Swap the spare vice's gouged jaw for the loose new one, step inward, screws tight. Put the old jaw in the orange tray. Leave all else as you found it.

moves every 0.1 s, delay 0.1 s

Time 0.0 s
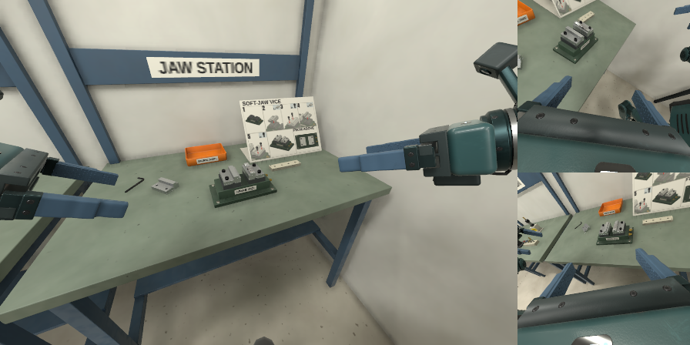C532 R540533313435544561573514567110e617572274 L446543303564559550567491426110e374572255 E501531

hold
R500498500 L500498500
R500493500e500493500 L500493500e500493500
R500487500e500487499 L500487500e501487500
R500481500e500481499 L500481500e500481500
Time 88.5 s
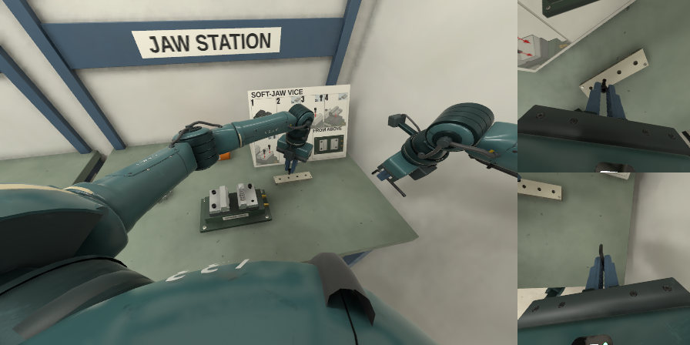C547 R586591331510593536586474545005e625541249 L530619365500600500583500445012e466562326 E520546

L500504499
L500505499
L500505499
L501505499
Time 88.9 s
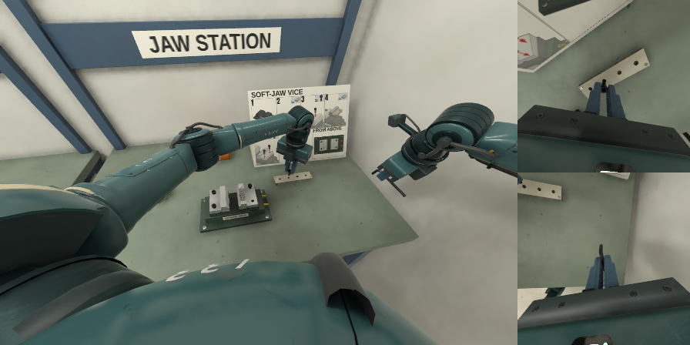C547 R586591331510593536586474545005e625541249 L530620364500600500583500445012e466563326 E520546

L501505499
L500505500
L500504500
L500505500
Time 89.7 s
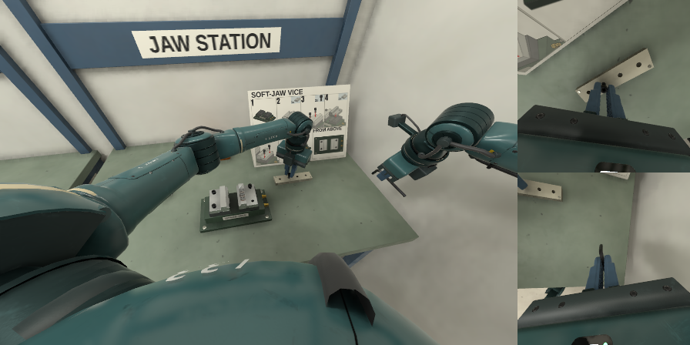C547 R586591331510593536586474545005e625541249 L530624364500600500583500445012e467564325 E520546

hold
hold
hold
L500500500500500501514
L500500500500500501512
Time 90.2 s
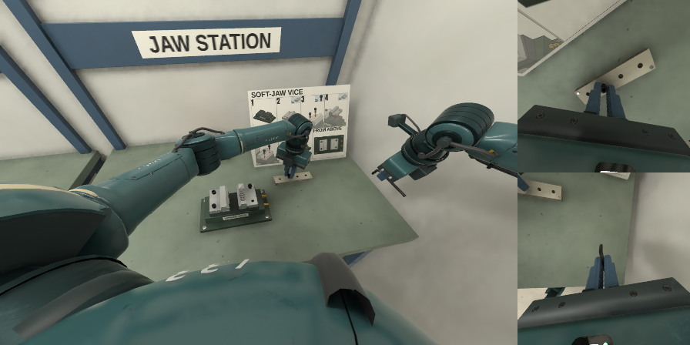C547 R586591331510593536586474545005e625541249 L530626364500600500583500445012e467565325 E520546

hold
hold
hold
hold
L500498500
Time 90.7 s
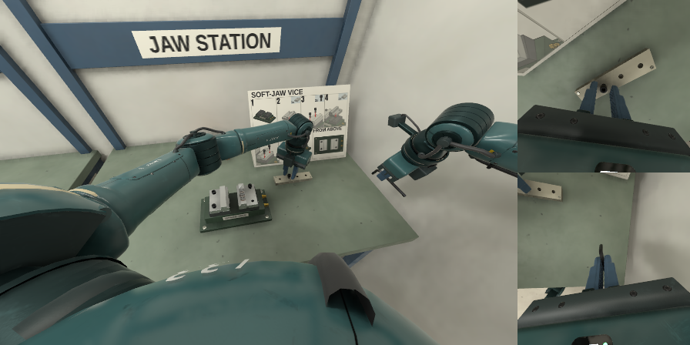C547 R586591331510593536586474545005e625541249 L530626364499600500583501445024e467565325 E520546

L500494499
L497488497500502500500
L493483495500505500500
L486478491500509500500
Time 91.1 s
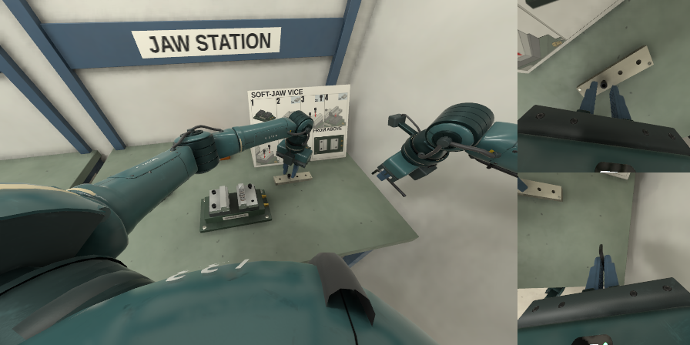C547 R586591331510593536586474545005e625541249 L529622363499600500582501443024e466564325 E520546

L479475486499513500500
L472474480499518500500
L467475477499521500500
L464476475499522500500
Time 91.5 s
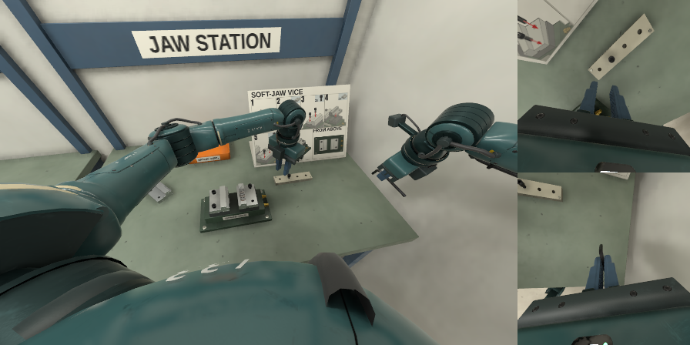C547 R586591331510593536586474545005e625541249 L518610355500600500564501423024e448561328 E520546

L463478474499522500500
L463480474499522500500
L465482475499521500500
L469489478499518501500
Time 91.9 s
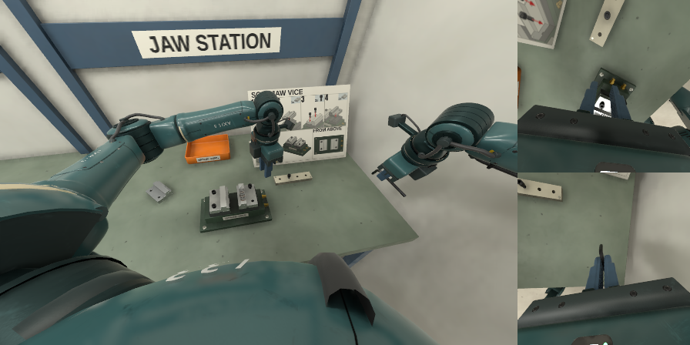C547 R586591331510593536586474545005e625541249 L502601344501600501536500407024e430557327 E520546

L474497481499515501500
L483504487499510500500
L490508493499506500500
L495509497
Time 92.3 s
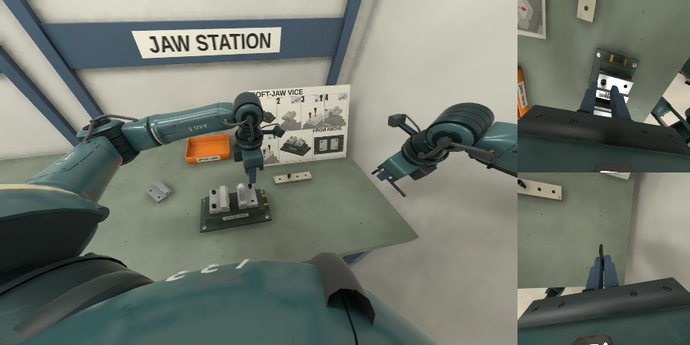C547 R586591331510593536586474545005e625541249 L494601338500600500521500402024e421557324 E520546

L498507499
L500504500
hold
hold
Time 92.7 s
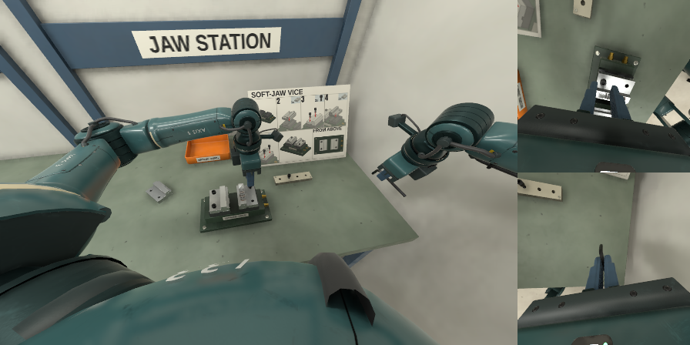C547 R586591331510593536586474545005e625541249 L494603338500600500520500402024e421558323 E520546

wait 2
L500503500
L500507500
L500511500
L500513500
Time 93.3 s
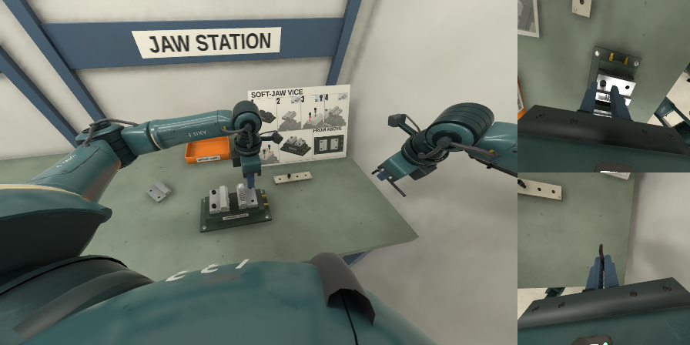C547 R586591331510593536586474545005e625541249 L494606338500600500520500402024e421559323 E520546

L500511500
L500508500
L501504500
hold
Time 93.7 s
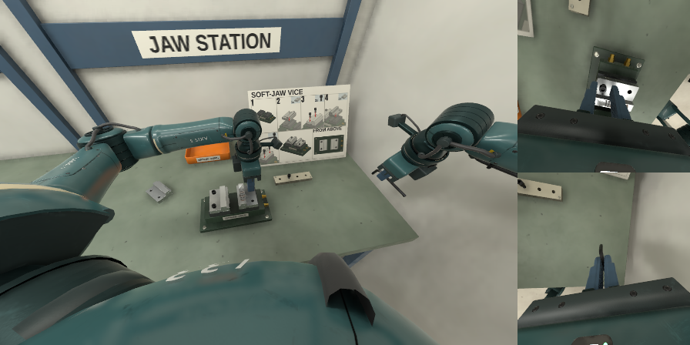C547 R586591331510593536586474545005e625541249 L494610338500600500520500402024e421561323 E520546

L500500500
L500500500500501500476
hold
L500500500500500500500
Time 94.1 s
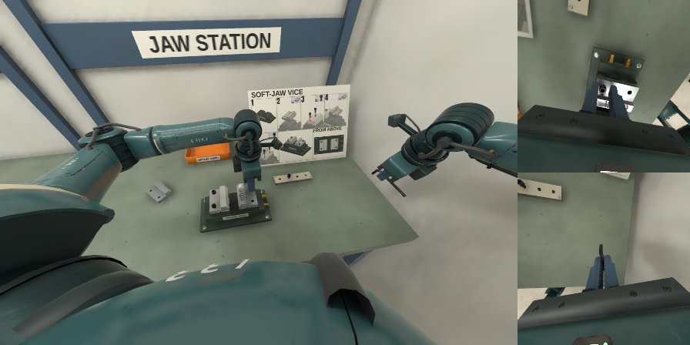C547 R586591331510593536586474545005e625541249 L494610338500600500520500402013e421561323 E520546

L500500499
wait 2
L500499499
L500496499
L500495499
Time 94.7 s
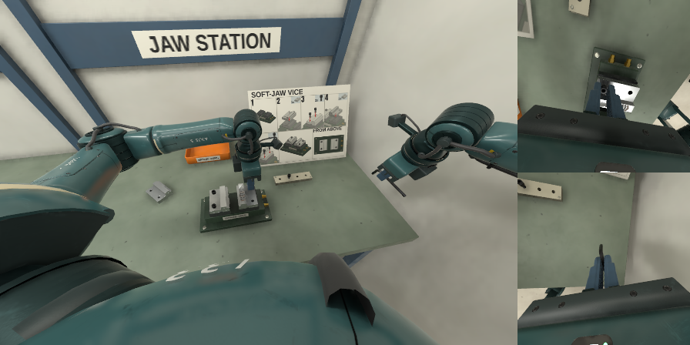C547 R586591331510593536586474545005e625541249 L494609338500600500520500402012e421561323 E520546

hold
hold
hold
L500499500
L500496500
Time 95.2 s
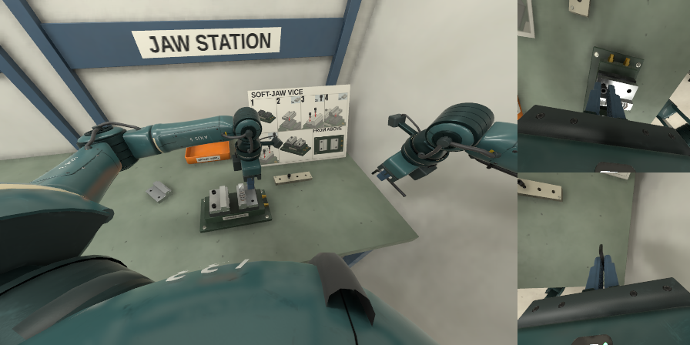C547 R586591331510593536586474545005e625541249 L494608338500600500520500402012e421560323 E520546

L500492500
L501488501500501500500
L504484504500504500500
L509481509500508500500
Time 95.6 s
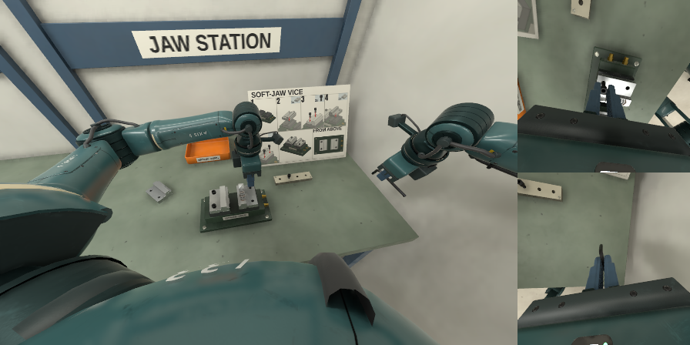C547 R586591331510593536586474545005e625541249 L494603339500600500517500402012e422558324 E520546

L517484514500514500500
L524490520500519501500
L530501525500522501500
L533511528501525500500
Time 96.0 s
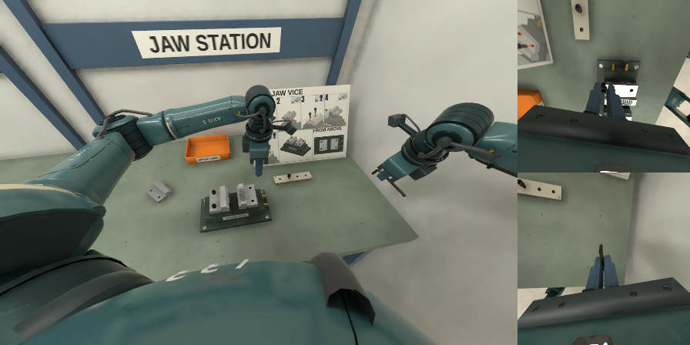C547 R586591331510593536586474545005e625541250 L504599347499600499491499400012e433556328 E520546

L533520529501526499500
L531524528501526499500
L527526524501523500500
L522526519501518500500
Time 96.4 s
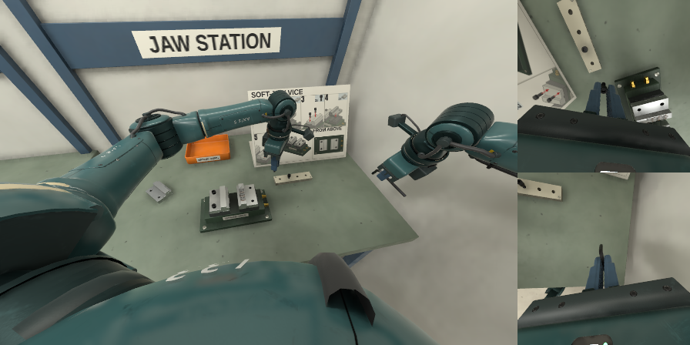C547 R586591331510593536586474545005e625541249 L516607357500600499459499409012e445556329 E520546

L515524513500512500500
L508520507500507499500
L503513503
L500508501
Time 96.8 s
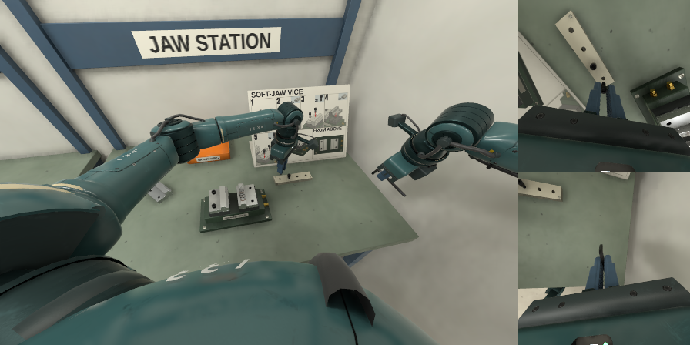C547 R586591331510593536586474545005e625541249 L522617362500600499445500417012e455559328 E520546

L500504500
hold
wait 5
L500501500
L500503500
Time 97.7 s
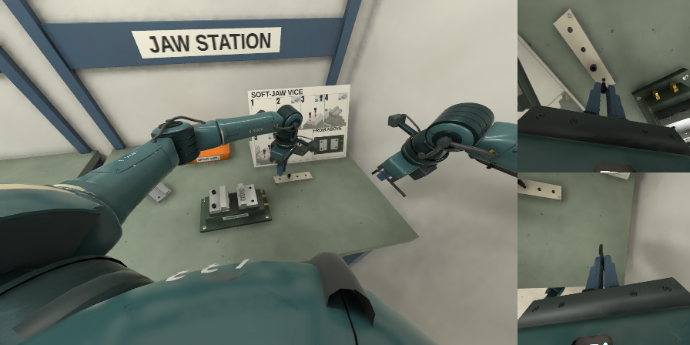C547 R586591331510593536586474545005e625541249 L522618362500600500445500417012e455560328 E520546

L500504499
L500505499
L500505500500500501500
L500505500
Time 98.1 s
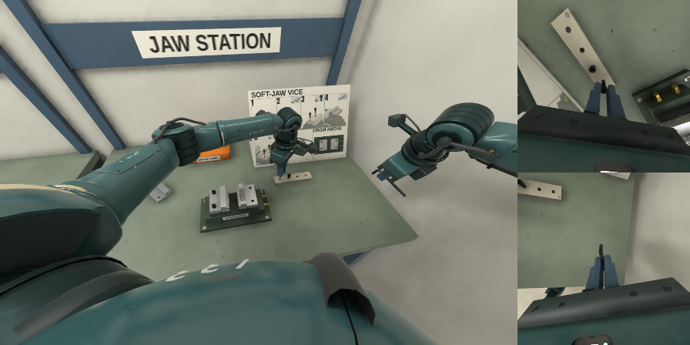C547 R586591331510593536586474545005e625541249 L522620362500600500445500417012e455561328 E520546

L500505500
L500505500
L501505500
L501505500
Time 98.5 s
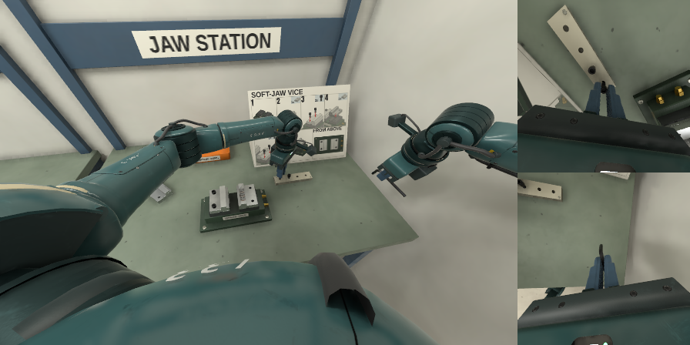C547 R586591331510593536586474545005e625541249 L522622362499600500445499416012e456562328 E520546

L500505500
L500505500
L500505500
L500505500
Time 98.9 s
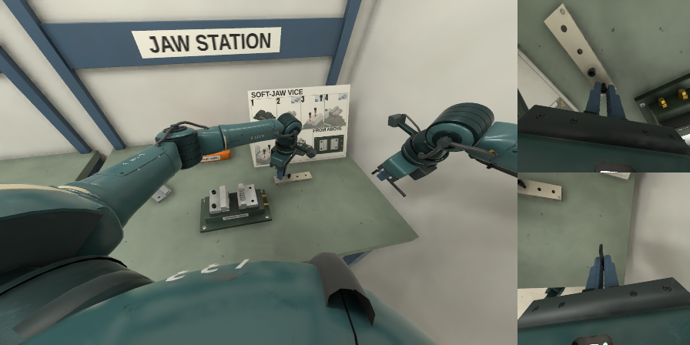C547 R586591331510593536586474545005e625541249 L522625362499600500445499417012e456562327 E520546

hold
hold
L500500500
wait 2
L500500500500500500514
L500500500500500500512
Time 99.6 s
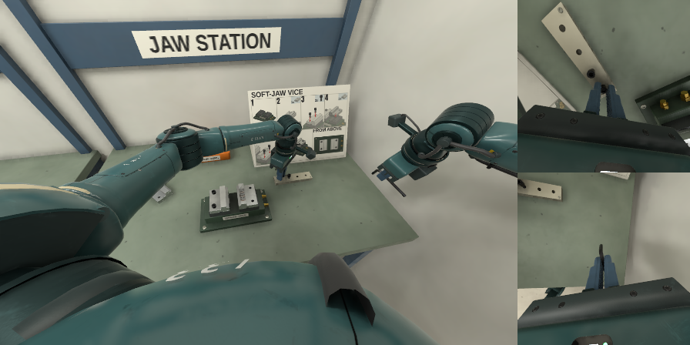C547 R586591331510593536586474545005e625541249 L522626362499600500445499417012e456563327 E520546

hold
hold
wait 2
L500497500
L499493500500500500540
